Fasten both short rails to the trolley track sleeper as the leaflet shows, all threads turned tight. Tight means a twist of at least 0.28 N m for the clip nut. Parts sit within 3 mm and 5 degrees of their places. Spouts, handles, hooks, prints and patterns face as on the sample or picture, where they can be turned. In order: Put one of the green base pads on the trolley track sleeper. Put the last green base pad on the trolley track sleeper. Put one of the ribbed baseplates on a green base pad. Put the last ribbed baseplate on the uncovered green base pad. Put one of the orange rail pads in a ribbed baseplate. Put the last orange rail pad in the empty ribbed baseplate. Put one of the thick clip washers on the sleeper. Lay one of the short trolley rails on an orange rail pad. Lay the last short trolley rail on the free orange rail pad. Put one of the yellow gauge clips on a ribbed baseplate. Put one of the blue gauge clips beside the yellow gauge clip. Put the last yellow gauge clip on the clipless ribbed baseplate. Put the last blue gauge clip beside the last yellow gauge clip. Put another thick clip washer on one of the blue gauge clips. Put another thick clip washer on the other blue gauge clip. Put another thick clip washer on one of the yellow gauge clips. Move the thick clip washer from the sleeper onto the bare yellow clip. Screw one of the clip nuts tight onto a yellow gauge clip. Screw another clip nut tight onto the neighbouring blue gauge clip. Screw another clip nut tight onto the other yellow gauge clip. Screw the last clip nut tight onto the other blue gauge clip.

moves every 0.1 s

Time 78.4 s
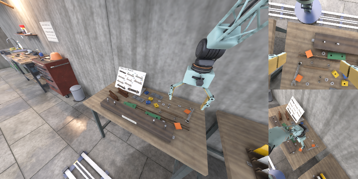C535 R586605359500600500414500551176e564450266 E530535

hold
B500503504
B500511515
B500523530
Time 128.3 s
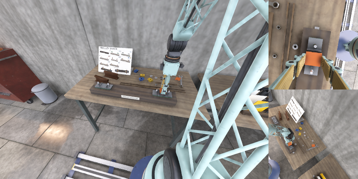C541 R559618385500600500481500402057e550446306 E480542

R500502500
hold
hold
R500503500
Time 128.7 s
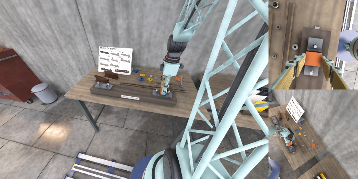C541 R559618385500600500481500402057e550446307 E480542

R500506500
R500507500
R500506499
R500506500
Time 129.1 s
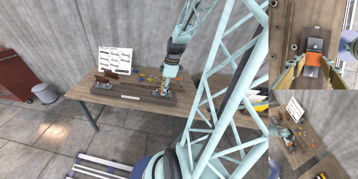C541 R559621385500600500481500402057e551446309 E480542

R500507500
R500507500
R500505500
R500503500
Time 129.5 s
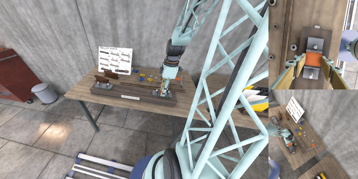C541 R559624385500600500481500402057e551447311 E480542

hold
hold
R500501500500500500512
hold
hold
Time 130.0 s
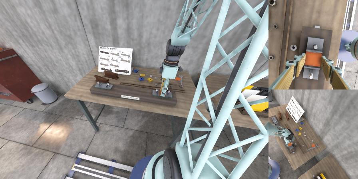C541 R559624385501600500480500402060e551447311 E480542

hold
hold
hold
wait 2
R500494500
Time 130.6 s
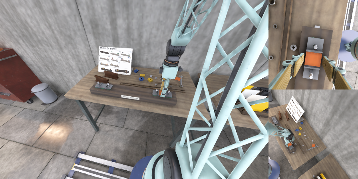C541 R559624385500600500480500402069e551447311 E480542

R500487500
R502478502
R505473508500501500500
R514475517499503500500
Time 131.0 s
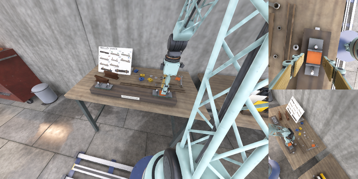C541 R560616386500600500480500402069e550445306 E480542

R522483528499505499505
R531494538499506498500
R536501544499507498500
R540507549499507497500
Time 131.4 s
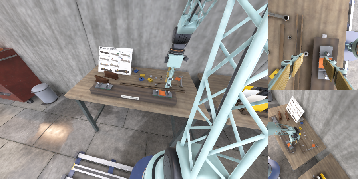C541 R572611401501600498472499404074e555449315 E480542

R540509549500507497500
R539510549501507496500
R540510548501508496500
R539510549501507496500
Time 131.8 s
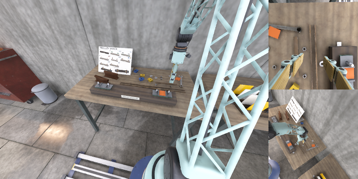C541 R588615421504600496462498408074e563458333 E480542

R540510549501507496500
R540510549502507495500
R540510549502507495500
R539510548502507495500
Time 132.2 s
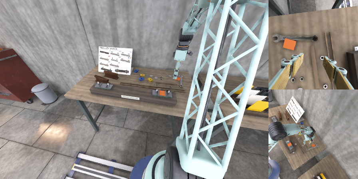C541 R605618441507600494453498412074e571469350 E480542

R539511548502507496500
R536515544502507496500
R531519538502506496500
R522523528502504496500
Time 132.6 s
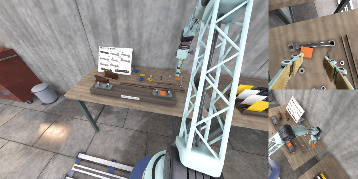C542 R619624458510599493444499417074e579484366 E480542

R515525518
R507521509502501498500
R503514503
R500506500
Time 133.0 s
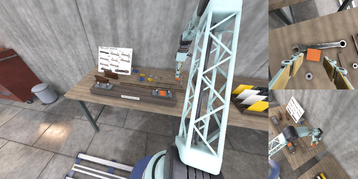C541 R623632463511599493442501418074e582490371 E480542

R500502500
hold
hold
R500505499
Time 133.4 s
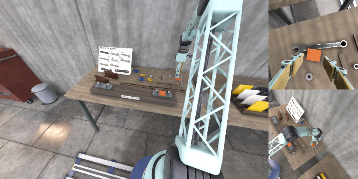C541 R623632463512599494442502418074e581490371 E480542

R501510499
R502516499
R502518499500500499500
R501516499
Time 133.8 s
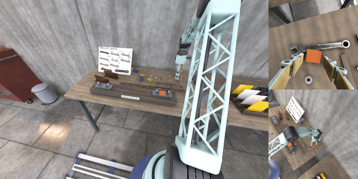C541 R624638463512599494442502418074e582492373 E480542

R501511499
R501505499
hold
hold
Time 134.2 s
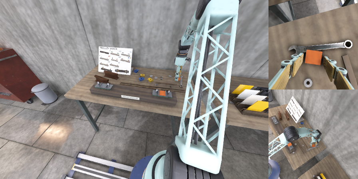C541 R624641463513599494442503418074e583493374 E480542

R500500500500500500460
R500501500500500500460
R500500500500500500460
R500500500
R500500500500500500460
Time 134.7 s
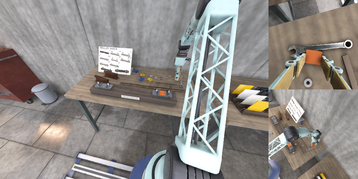C541 R624641463513599494442503418057e583493374 E480542

R500500500500500500490
R500500500500500500490
R500500500500500500490
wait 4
R500495500
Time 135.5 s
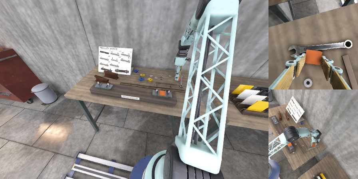C541 R624641463513599494442503418057e582493374 E480542

R497490500
R487486497500499501500
R476485494
R466484490500498500500
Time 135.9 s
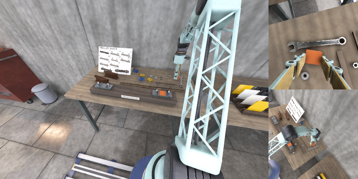C541 R617635461512599495443503418057e579489371 E480542

R458485489500497501500
R452487487499497502500
R448487486498497502500
R444486485498497502500
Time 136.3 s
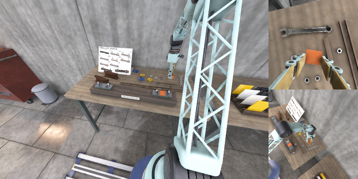C541 R597630456512599496447503415057e568480365 E480542

R440486484499497503500
R438486483499496503500
R437487483499496503500
R436488483499497503500
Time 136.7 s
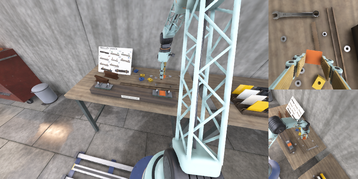C542 R571624449511599497452503412057e555472357 E480542

R436487483499497504500
R436486483499496504500
R437487483498496504500
R436487483498496503500
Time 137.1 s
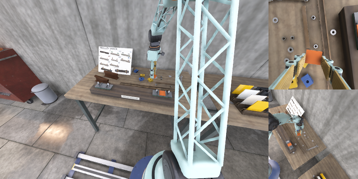C541 R545619442509600497457502410057e542466349 E480542

R436487484499496503500
R436486484499496504500
R437487483499497504500
R436488483499496504500
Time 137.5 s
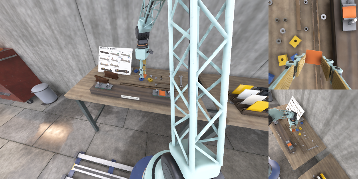C541 R518613435507600498462501408057e531462342 E480542

R436487483499496503500
R436486483499496503500
R436487483499497503500
R436488483500496504500
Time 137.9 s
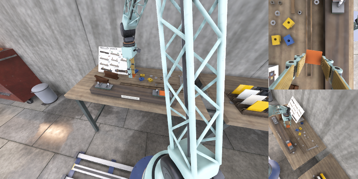C541 R492608428506600499467501406057e520460335 E480542

R436487483500496504500
R436486484499496504500
R436487484499496503500
R436490484499496503500
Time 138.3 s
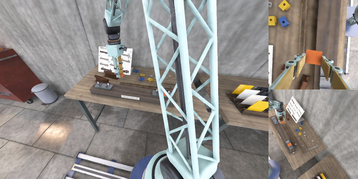C542 R465602421504600499473501404057e510459330 E480542

R435492483500496503500
R435498483500496503500
R437505483500496503500
R446518486499497503500
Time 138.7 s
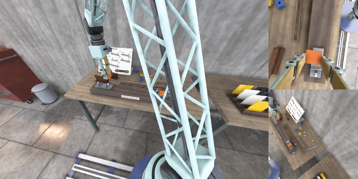C541 R439602414503600500478501402057e498462328 E480542

R456527489499498504500
R472534494
R486533497500499503500
R495526499
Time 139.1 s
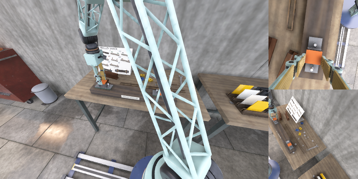C542 R429615411501600499480500402057e489467332 E480542

R498516500
R500507500
hold
hold
hold
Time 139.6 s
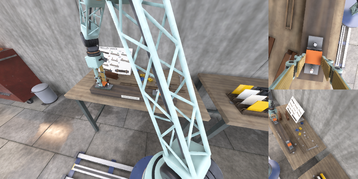C541 R429618412500600500480500402057e488468333 E480542

R500503500
R500506500
R499507500
R499507500
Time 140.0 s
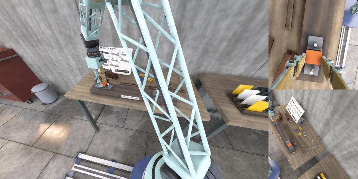C541 R429620412500600500480500402057e488469334 E480542

R500507500
R500507500
R500506500
R500505500
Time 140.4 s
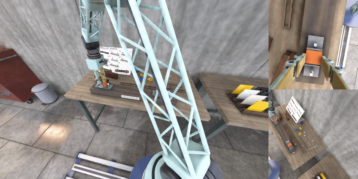C541 R429623412500600500480500402057e487470335 E480542

hold
hold
hold
R500501500500500500512
hold
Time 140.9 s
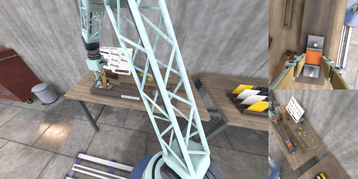C541 R429624412500600500480500402057e487470335 E480542

hold
hold
hold
hold
R500493500
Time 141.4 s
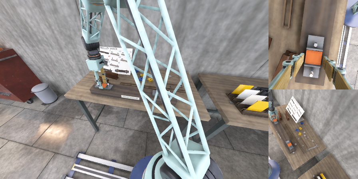C541 R429624412500600500480500402069e487470335 E480542

R501485500
R505475500500501500500
R512471500500504500477
R527474500500509500500
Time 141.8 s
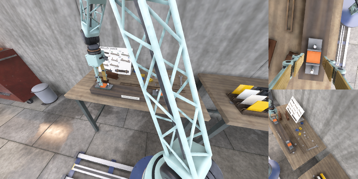C541 R432613411500600500476500403069e491466332 E480542

R542482500500513500500
R556494500499517500500
R562502499499520500500
R566506499499521499500
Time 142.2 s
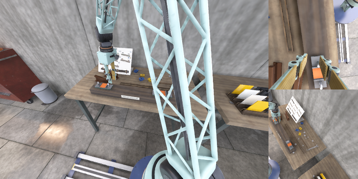C541 R452611411498600500456499410046e504460327 E480542

R567507498500521498500
R567507499500522498500
R567507499500522498500
R567507500499521498500
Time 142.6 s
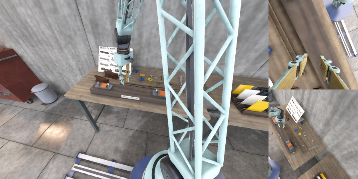C542 R484614410498600500427499432046e517455325 E480542

R567507499499521498500
R567508499499521497500
R567507499500521497500
R567507499500522497500
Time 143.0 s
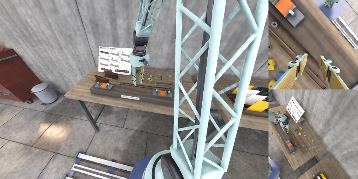C541 R512617410498600500410498457046e530453324 E480542

R567507499500522497500
R567507499500521497500
R567507499500521497500
R567508499500521497500
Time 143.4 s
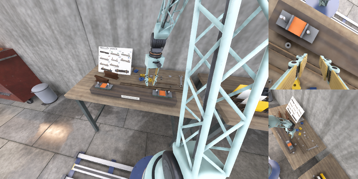C541 R540620409498600500401498487046e542452325 E480542

R566508500499521497500
R562511500499520497500
R555516500500518497500
R541522500500513497500
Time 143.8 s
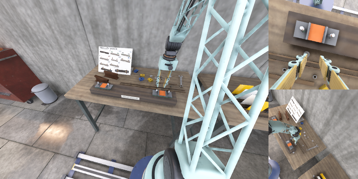C541 R564625409497600500401497515046e554454328 E480542

R527524500500508497500
R513521500500504497500
R505515500
R500507500
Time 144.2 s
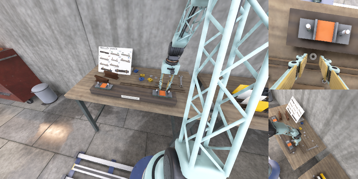C541 R569633408499600500402499520046e558457334 E480542

R500503501
hold
hold
hold
R500504500
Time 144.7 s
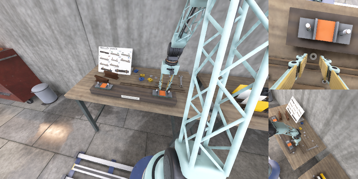C541 R569633409500600500402500520046e557458334 E480542

R500509500
R500516500
R500519500
R500516500
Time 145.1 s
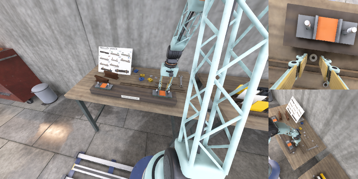C542 R569639409500600500402500520046e558460339 E480542

R500510499
R500505500
R500502500
hold
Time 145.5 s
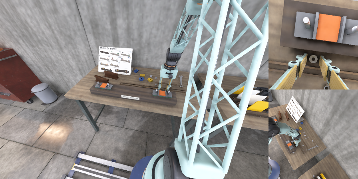C541 R569642408500600500402500520046e558461341 E480542

R500500500500500500490
R500500500500500500460
R500500500500500500460
R499500500500500500460
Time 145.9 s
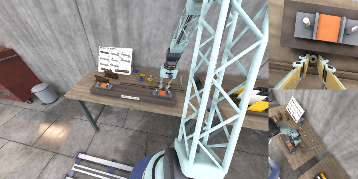C541 R569642408500600500402500520028e558461341 E480542

hold
R500500500
hold
hold
hold
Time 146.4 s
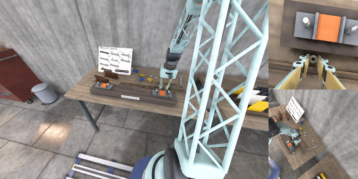C541 R569642408500600500402500520027e558461341 E480542

R500493500
R500485500
R498470499
R494460498
